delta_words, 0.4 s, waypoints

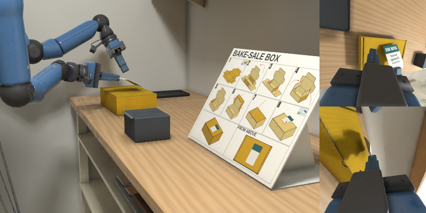R -175 203 1582, 91 17 38, 16 -98 6, 0. L -152 186 1726, 46 87 -18, 25 -32 -92, 0. Base. Camera 1196, 0 20 98, 100 1 0

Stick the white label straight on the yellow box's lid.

R down 14 near 1 tipnear 1 cw 8 tipright 1 L right 27 down 7 near 35 tipnear 1 tipleft 3 B500500500
